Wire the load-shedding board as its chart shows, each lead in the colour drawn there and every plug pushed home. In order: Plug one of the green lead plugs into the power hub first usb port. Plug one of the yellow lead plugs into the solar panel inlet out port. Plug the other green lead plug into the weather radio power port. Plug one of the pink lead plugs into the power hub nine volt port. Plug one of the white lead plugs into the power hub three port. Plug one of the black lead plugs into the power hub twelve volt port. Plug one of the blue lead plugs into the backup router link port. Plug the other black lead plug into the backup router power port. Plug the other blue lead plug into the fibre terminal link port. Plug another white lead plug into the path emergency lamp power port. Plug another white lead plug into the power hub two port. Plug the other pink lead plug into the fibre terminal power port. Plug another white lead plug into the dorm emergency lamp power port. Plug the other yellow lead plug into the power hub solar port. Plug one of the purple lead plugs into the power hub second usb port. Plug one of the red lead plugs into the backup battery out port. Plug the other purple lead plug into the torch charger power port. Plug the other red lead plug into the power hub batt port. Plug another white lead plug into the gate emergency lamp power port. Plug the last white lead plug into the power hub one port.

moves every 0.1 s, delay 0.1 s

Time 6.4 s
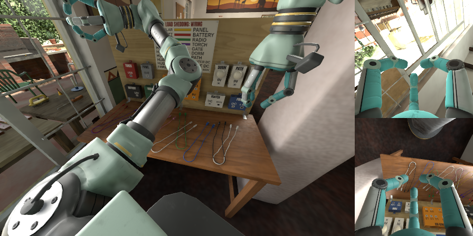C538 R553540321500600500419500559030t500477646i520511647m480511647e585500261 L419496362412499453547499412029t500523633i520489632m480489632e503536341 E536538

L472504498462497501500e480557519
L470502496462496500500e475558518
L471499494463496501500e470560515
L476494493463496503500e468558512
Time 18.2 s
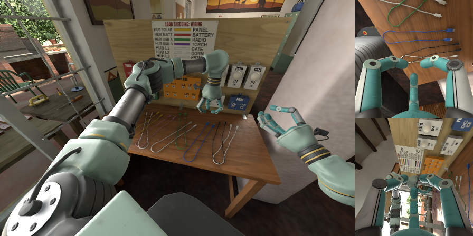C538 R588566337483486598464593507030t500477646i520512647m480512647e634572218 L541588377500600500510500599029t500523633i520489632m481489632e475534351 E536538

R539525476498525480500e501516477
R536524475496523481500e500514479
R532523475494520482500e500512480
R529522476493518483500e500510482
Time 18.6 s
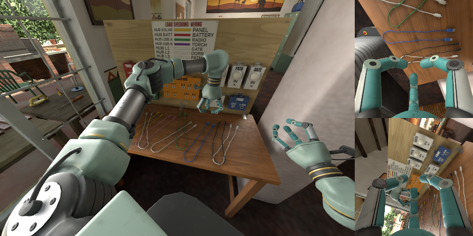C538 R602575329508490599490599510030t500477646i520512647m480512647e634577210 L541588377500600500510500599029t500523633i520489632m481489632e475534351 E536538

R525520477492516484500e499509485
R521518479492514486500e499508487
R517515481493512488500
R514513483494509490500
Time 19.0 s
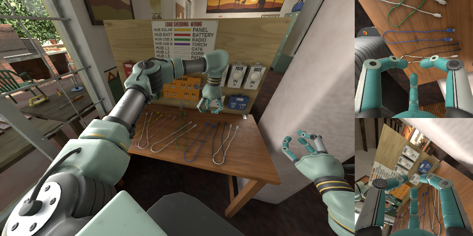C538 R610581322522496597506600502030t500477646i520512647m480512647e634579206 L541588377500600500510500599029t500523633i520489632m481489632e475534351 E536538

R510509487495507492500
R507506490496505494500
R504503494497503496500
hold
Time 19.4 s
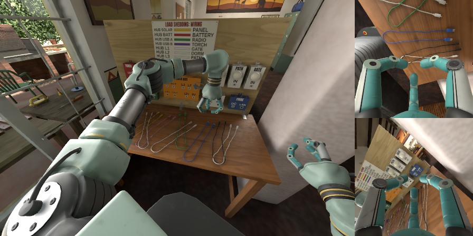C538 R614585318530499595516599496030t500477646i520512647m480512647e634580203 L541588377500600500510500599029t500523633i520489632m481489632e475534351 E536538

R500499498
hold
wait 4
R497498501
hold
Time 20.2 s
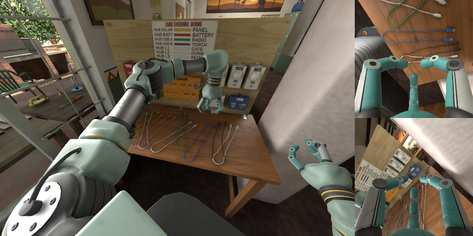C538 R615585317530500595517598495030t500477646i520512647m480512647e634580202 L541588377500600500510500599029t500523633i520489632m481489632e475534351 E536538

hold
hold
hold
E492500
R499499499 E468498
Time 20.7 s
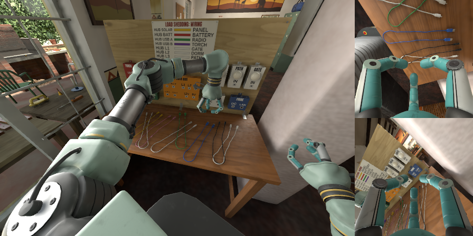C538 R614585318530500595517598495030t500477646i520512647m480512647e634580203 L540588377500600500510500600029t500523633i520489632m481489632e474534351 E536538

E435497
E405495
E389495
E394495
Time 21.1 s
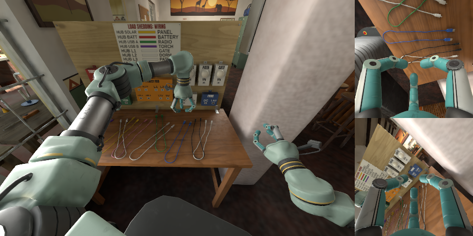C537 R577586351496500600517598501030t500477646i520512647m480512647e635580249 L488588382500600500476500597029t500523633i520489632m481489632e435534335 E516537

E418496
hold
hold
hold
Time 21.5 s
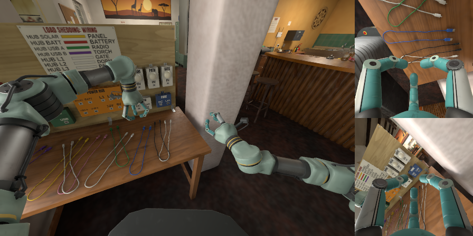C536 R541586367470500595517598505030t500477646i520512647m480512647e624581284 L447588373500600500451500587029t500523633i520489632m481489632e409535313 E501536

hold
hold
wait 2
B501500501
B506501506
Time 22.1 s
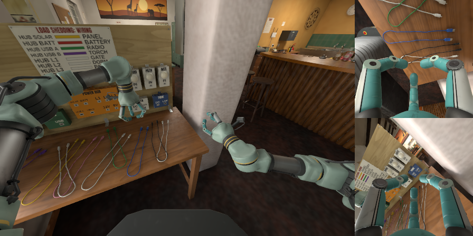C536 R540586367468500595517598506030t500477646i520512647m480512647e624581286 L445588372500600500450500586029t500523633i520489632m481489632e407535312 E500536

B514503513
B522505520
L498502503499500500500 B530507526
B537508533
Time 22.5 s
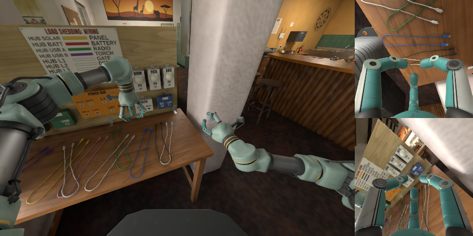C536 R539586368468500595516598506030t500477646i520512647m480512647e624581285 L445588373500600501450499586029t500523633i520489632m481489632e409535313 E500536

B542510538
B546511542
B548512544
B550512546
